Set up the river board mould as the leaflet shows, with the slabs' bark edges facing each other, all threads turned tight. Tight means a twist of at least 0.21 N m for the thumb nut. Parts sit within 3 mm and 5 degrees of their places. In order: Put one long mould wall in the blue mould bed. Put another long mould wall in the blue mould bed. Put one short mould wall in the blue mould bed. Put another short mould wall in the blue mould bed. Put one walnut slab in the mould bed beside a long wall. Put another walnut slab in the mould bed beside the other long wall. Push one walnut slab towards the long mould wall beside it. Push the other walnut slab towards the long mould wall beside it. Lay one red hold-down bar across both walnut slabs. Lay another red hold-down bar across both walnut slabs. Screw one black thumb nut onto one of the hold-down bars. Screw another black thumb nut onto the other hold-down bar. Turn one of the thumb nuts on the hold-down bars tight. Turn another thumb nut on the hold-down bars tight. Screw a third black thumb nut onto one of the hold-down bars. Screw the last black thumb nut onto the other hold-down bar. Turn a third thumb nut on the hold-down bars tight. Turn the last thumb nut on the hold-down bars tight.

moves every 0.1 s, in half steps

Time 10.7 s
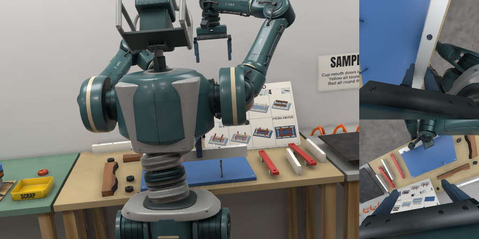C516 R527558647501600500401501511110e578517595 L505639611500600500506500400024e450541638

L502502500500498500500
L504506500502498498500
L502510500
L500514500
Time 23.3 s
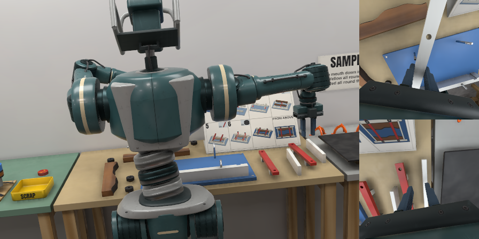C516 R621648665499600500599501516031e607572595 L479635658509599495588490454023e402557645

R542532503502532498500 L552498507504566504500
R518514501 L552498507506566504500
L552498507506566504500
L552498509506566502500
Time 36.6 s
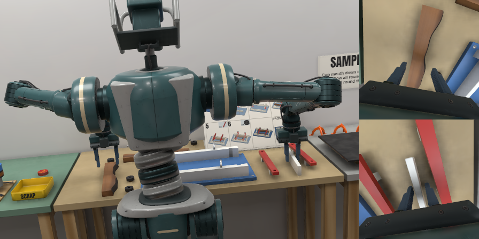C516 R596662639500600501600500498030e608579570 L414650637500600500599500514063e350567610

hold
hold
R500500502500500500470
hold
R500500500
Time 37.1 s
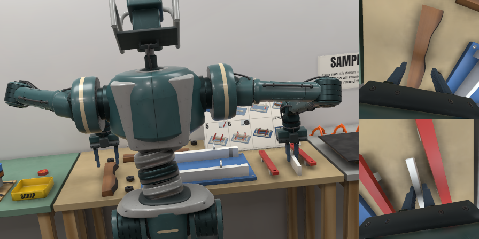C516 R596662639500600501600500498014e608579570 L414650637500600500599500514063e350567610

hold
hold
hold
R500486500
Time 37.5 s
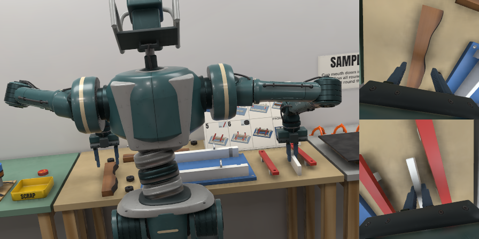C516 R596662639500600501600500498013e608579570 L414650637500600500599500514063e350567610

R500460500
R492434501
R480420503
R454428505498498502500
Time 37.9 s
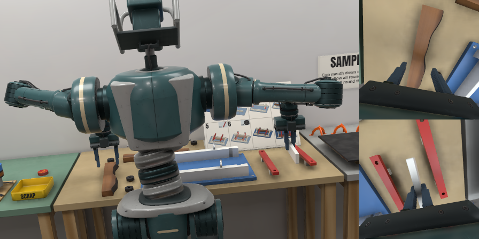C516 R593648639501600501600499498013e607580567 L414650637500600500599500514063e350567610

R421452507498496502500
R393476509498494500500e505496544
R381492508
R379498510500496500500
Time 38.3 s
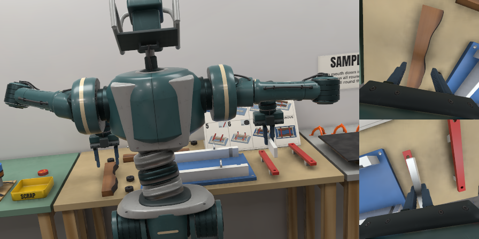C516 R571643641501600500600499501013e608578575 L414650637500600500599500514063e350567609

R377500510500496502500
R377500510500494502500
R379500510
R397506509500496502500
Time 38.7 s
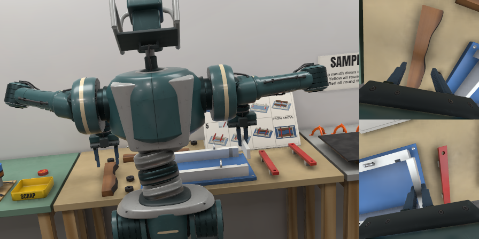C516 R546643643501600500600499505013e606573597 L414650637500600500599500514063e350567609

R426514505e471482582
R458516503500498502500
R484508501
hold
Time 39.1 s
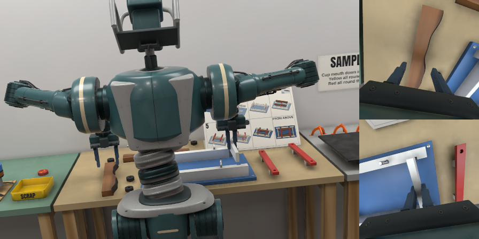C516 R538646643500600500600500506013e602571609 L414650637500600500599500514063e350567610

hold
R500500502
R502502502 L498510500
R506504500 L498528502
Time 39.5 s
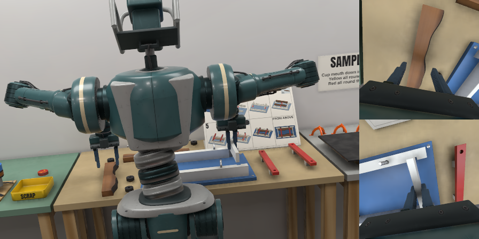C516 R538646644500600500600500506013e602571609 L413652637500600500599500514063e350567610

R506508498498500498500 L498542502
R504512500 L498548502502500500500
R500518500 L500544500e500536504
R500528500e500508504 L500540500e500538500
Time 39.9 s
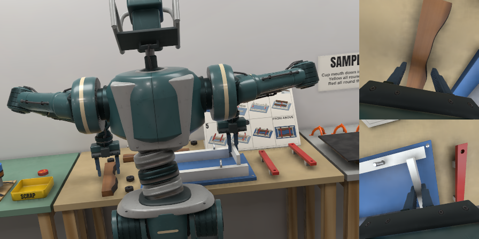C516 R539648643500600499600500506013e601572610 L413660637500600501599500514063e351573612

R500536500e495508512 L500528500
R500538500e497510512
R500534500e495508510 L500502500
R500526500e495506508
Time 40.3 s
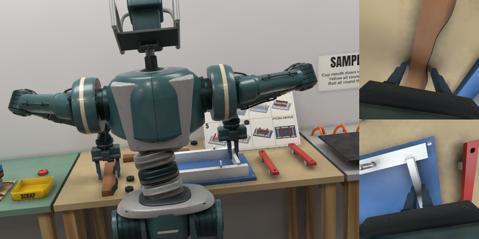C516 R539657643500600499600500506013e600574612 L413664637500600501599500514063e351575612

R500514500e498502504
hold
hold
R500502500498498500527 L500500500500498500460
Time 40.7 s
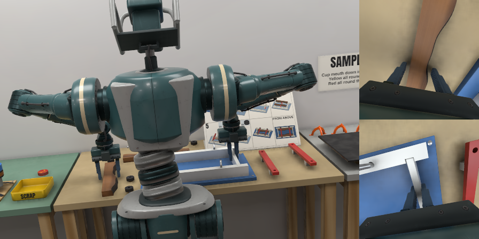C516 R539658643500600500600500506015e600574612 L413664637500600501599500515063e351575612

L500500500500498500460
L500500500500500500460
L500500500500502500460
L500500500500500500490
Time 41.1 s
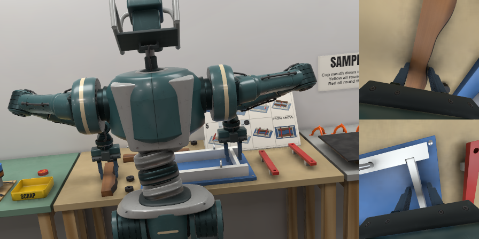C516 R539658643500600499600500507040e600574613 L413664637500600501599500515047e351575612

L500500500500500500490
R502494500 L500496500500500500490
R506472500 L500470500
R518448503 L500440500
R550444509 L502420500
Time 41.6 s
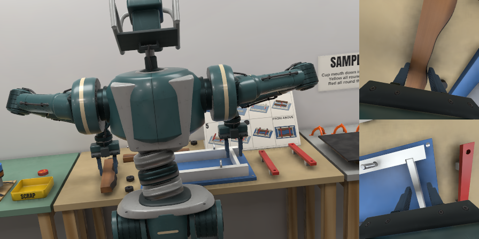C516 R540653644500600499600500507040e602573609 L413658637500600501599500515047e350573610

R583454515500498500500 L506410500500504500500
R609476519 L530412504500516500500
R621492520500498500500 L556424508498528500500
R625500520500496500500 L581454511498542502500e559464580
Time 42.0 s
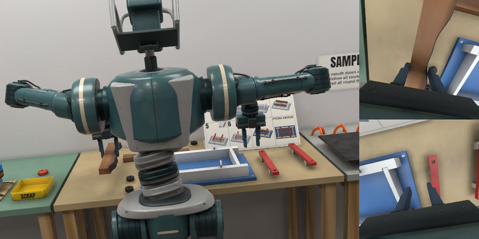C516 R561646647500600500600500508040e607574591 L419640638500600501600500504047e351566611

R625502522 L599482512500554500500e580472595
R625500524 L607498513500560500500
R623500522502496500500 L609500513500558498500
R623500522 L609500513500558498500
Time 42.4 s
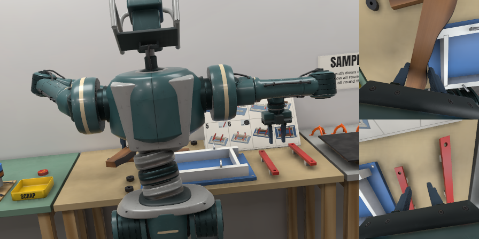C516 R588646652499600500600501510040e608576582 L441638640499600500593501464047e370562631

R617502520 L607498513500558498500
R589514516500498498500 L607500513500558498500e605498553
R555526512 L607500513500558498500
R526520506 L607498515500558500500
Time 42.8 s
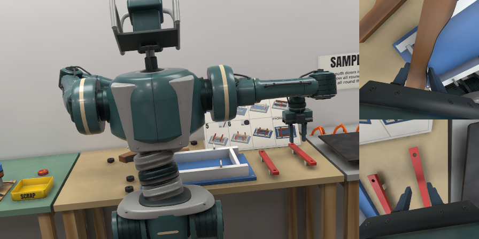C516 R607649655499600500599501511040e608576583 L464638643500600500570500428047e392563643

L609498513500558500500
L607498513500558498500
L605500513500558498500
L605510515500556498500
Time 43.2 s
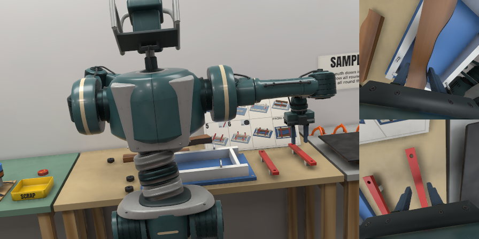C516 R608650656500600500599500512040e608576584 L487638646500600500533500405047e414566648

L595526512500550498500
L566544508500536498500
L530552506502518500500
L508536505
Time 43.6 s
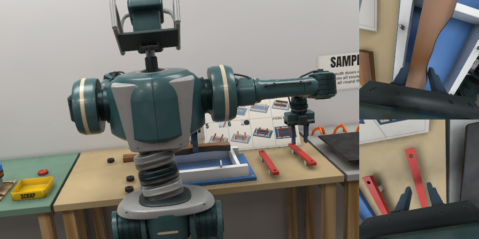C516 R608650656500600500599500511040e608576584 L501646648500600500506500400047e429573647

L500514502
hold
hold
L500502500500498498500
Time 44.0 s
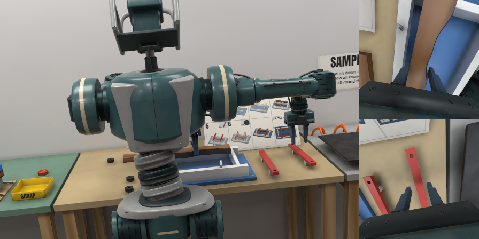C516 R608650656500600500599500511040e608576584 L502648648500600500506500400047e429574647

L500506502500496498500
L500510500
L500514500
L500522500
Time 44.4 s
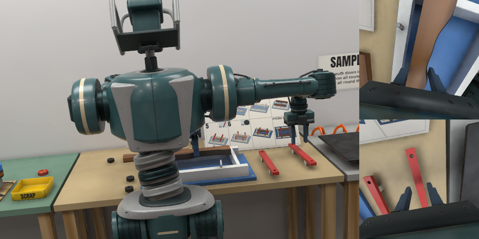C516 R608650656500600500599500511040e608576584 L502650648501600500508500400047e429575647

L500530500
L500536500
L500536500
L500530500
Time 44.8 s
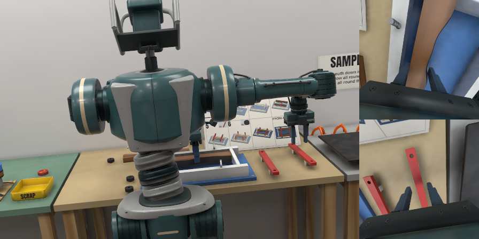C516 R608650656500600500599500511040e608576584 L502658648501600500508500400047e430579647

L500520500
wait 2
L500502500
hold
L500502500500500500510
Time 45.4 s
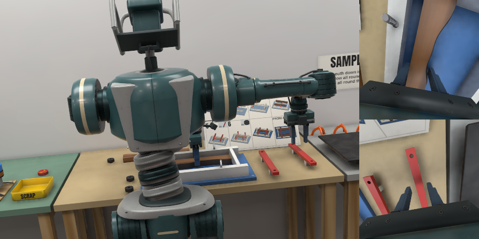C516 R608650656500600500599500511040e608576584 L502660648501600500508500400047e430581647

L500502500500500500507
hold
hold
L500496500
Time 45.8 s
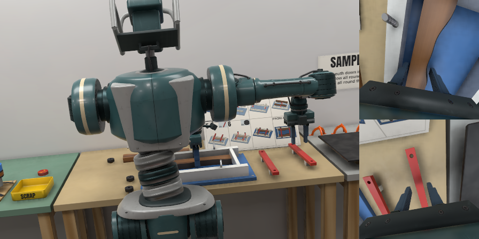C516 R608650656500600500599500511040e608576584 L502660648501600500508500400054e430581647

L500472500
L500446500
L496426506
L485418513
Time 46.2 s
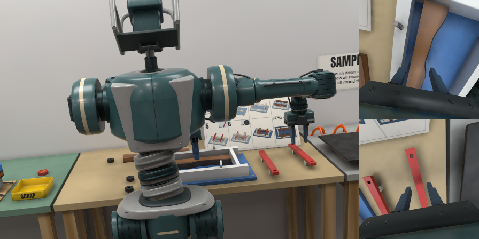C516 R608650656500600500599500511040e608576584 L501650648501600500508500400054e429575647

L462432534
L438452556
R500500500 L421476573500498500500e428478501
L413492581
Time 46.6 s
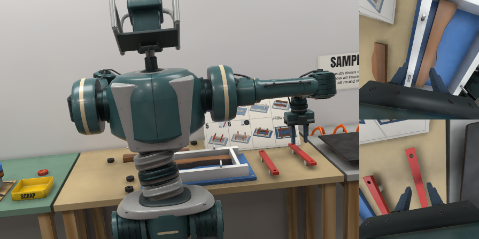C516 R608650656500600500599500511040e608576584 L490640659501600500508500400054e417569648

L411500582
L408502584500498502500
L409502580
L409502582500498500500
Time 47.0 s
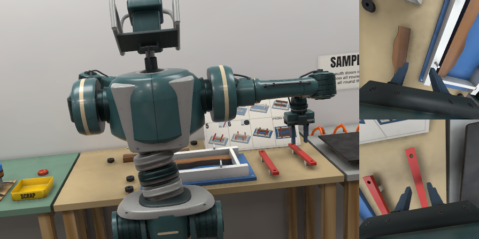C516 R608650656500600500599500511040e608577583 L471640676500600500509500400054e403569647

L417516577
L428534566
L455550541
L479552521
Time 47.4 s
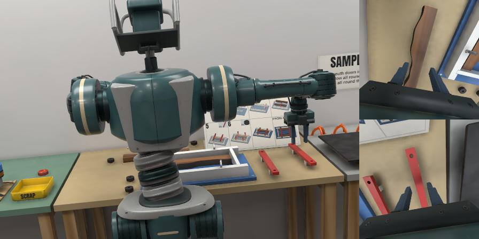C516 R608650656500600500599500511040e608577583 L455646690500600500510499401054e397574646

L496536506
hold
hold
hold
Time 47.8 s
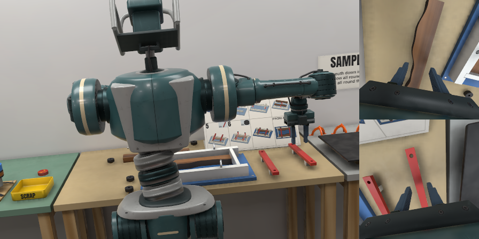C516 R608650656500600500599500511040e608577583 L455650690500600500510500400054e398576646

hold
L500518500502498500509
L498538500
L498550500
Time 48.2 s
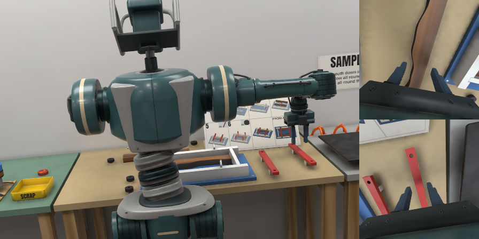C516 R608650656500600500599500511040e608577583 L455655690500600501511501401063e398578646

L498548500500500502500
L498542502
L500534500
L500518500
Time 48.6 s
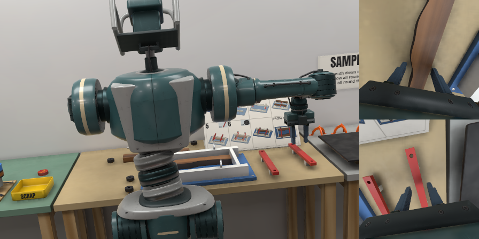C516 R608650656500600500599500511040e608577583 L454663691499600501511501401063e400583646

hold
L500500500
hold
L500500500500500500460
L500500500500500500460
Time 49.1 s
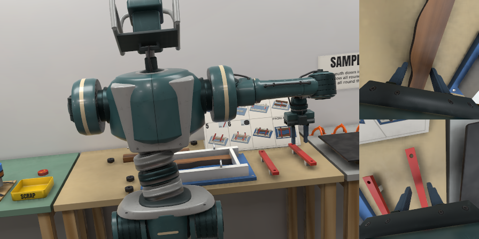C516 R608650656500600500599500511040e608577583 L454664690499600501511501401058e400584646

L500500500500500500460
L500500500500500500460
L500500500500500500490
L500500500500500500490
L500496500500500500490
L500474500
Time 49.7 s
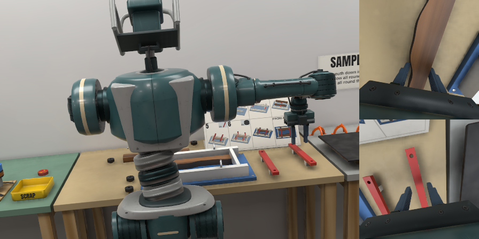C516 R608650656500600500599500511040e608577583 L454664690499600501511501401047e400583646

L500446500
L500426500
L502416498e488450499
L511414487e490446497
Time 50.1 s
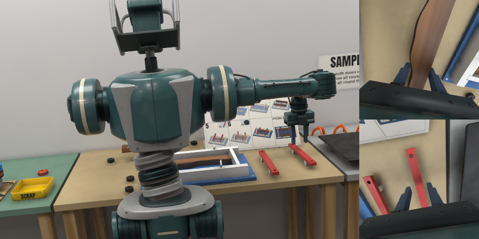C516 R608650656500600500599500511040e608576583 L454652690499600501511501401047e397576646

L522420467
L540446438
L556472415498502500500
L564492402
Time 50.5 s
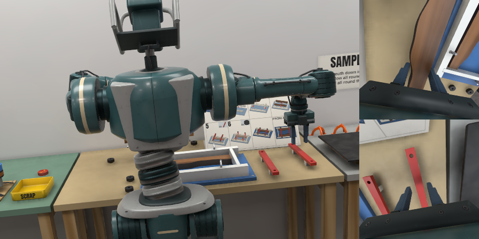C516 R608650656500600500599500511040e608576584 L462638679499600501511501401047e397568645

L567498400500502500500
L566500402500502500500
L564498402498504500500
L565498400
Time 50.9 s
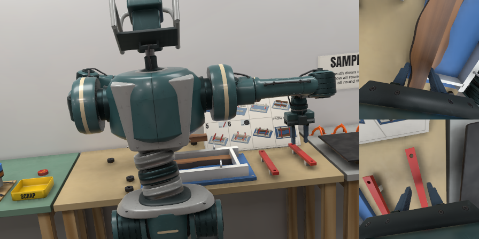C516 R608650656500600500599500511040e608576584 L476638658499600501509501400047e404567647

L567498398e562492506
L567500400500502500500e568494504
L564502402e574498501
L560514410498502498500e576508497
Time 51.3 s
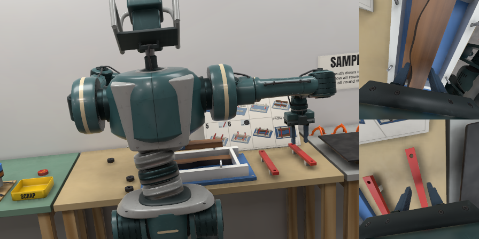C516 R608650656500600500599500511040e608576584 L490638636499600501507501400047e419566648

L553528419498502498500
L536544446
L516548475
L504532494
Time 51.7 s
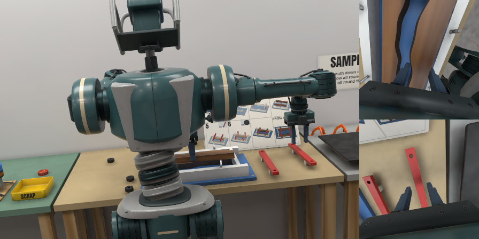C516 R608650656500600500599500511040e608576584 L498647624500600500507500400047e430570647

hold
hold
L500498500
hold
L500502500502500500500
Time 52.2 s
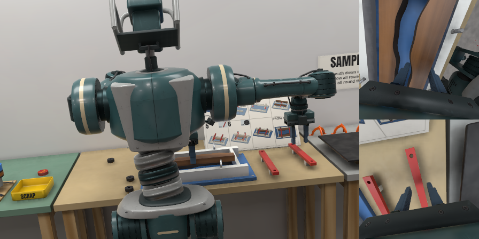C516 R608650656500600500599500511040e608576584 L498648624500600500507500400047e430571647

L502504500504498500500
L502504500504496500500
L500502500
L500506500502500500500
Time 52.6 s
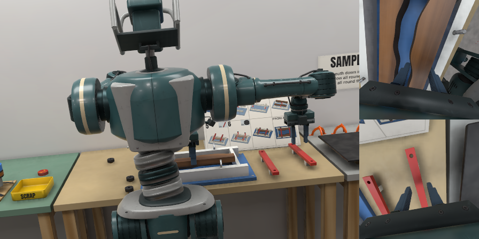C516 R608650656500600500599500511040e608576584 L499649624500600502508502400047e431571647

L500512500
L500522500
L500530500
L500536500
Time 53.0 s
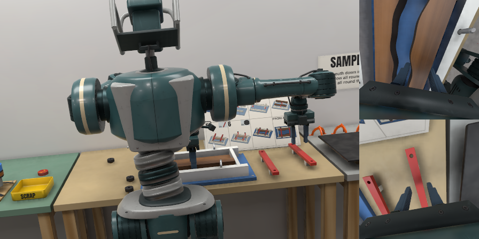C516 R608650656500600500599500511040e608576584 L499655624500600503508503400047e432573646

L500538500
L500528500
L500518500
L500508500
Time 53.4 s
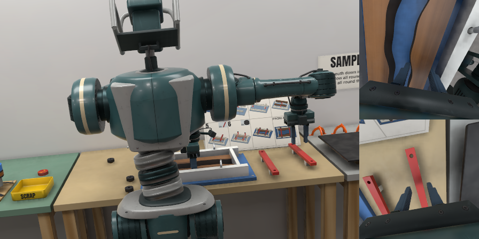C516 R608650656500600500599500511040e608576584 L499660624500600503508503400047e433577646

hold
hold
L500502500500498500510
L500502500500498500507
hold
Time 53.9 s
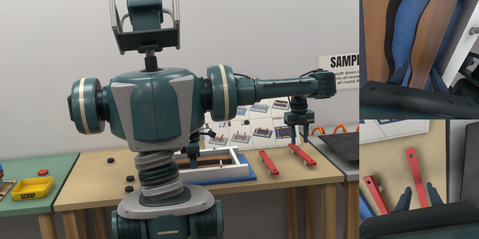C516 R608650656500600500599500511040e608576584 L499660624500600503509503400054e433577646

hold
L500490500
L500472500
L505464508500502500500
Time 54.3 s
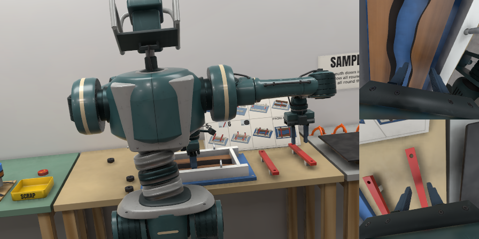C516 R608650656500600500599500511040e608576584 L499657624500600503509503400054e433576646

L516472525
L528486540498502500500
L533494548
L533498548498502498500
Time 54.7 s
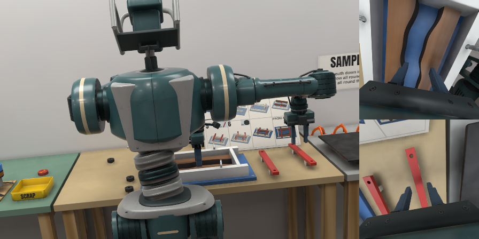C516 R608650656500600500599500511040e608576584 L505654633500600502507502400054e434575646

L527500542
L520500529
L509500515
hold
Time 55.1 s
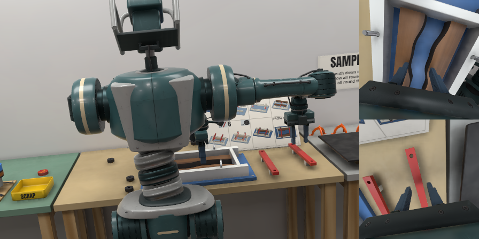C516 R608650656500600500599500511040e608576584 L508654638501600501507501400054e436576645

L500500500500500500500
hold
hold
L500500500500500500461
hold
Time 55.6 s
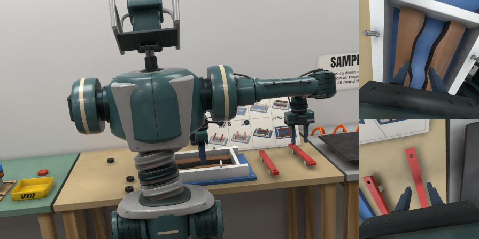C516 R608650656500600500599500511040e608576584 L508654638501600501507501400046e436576645

hold
hold
hold
hold
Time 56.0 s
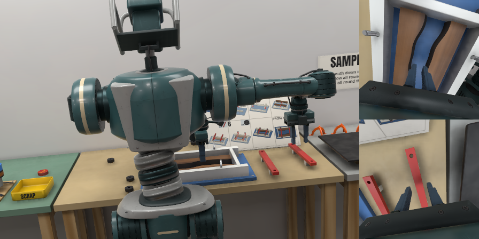C516 R608650656500600500599500511040e608576584 L508654638501600501507501400015e436576645

hold
hold
R500510500 L500508500
R498524502 L500522500
R498536504500498500500 L500530500498502502500
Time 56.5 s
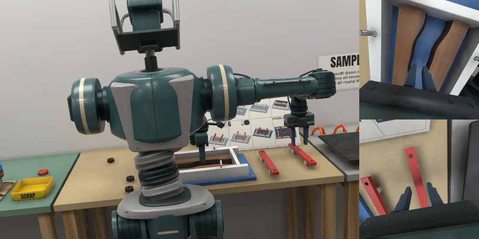C516 R607653656500600500599500512040e608576584 L508657638500600501507501400015e437577645

R498542502 L500532500
R500540502 L500526500500500500500
R500534500
R500524500
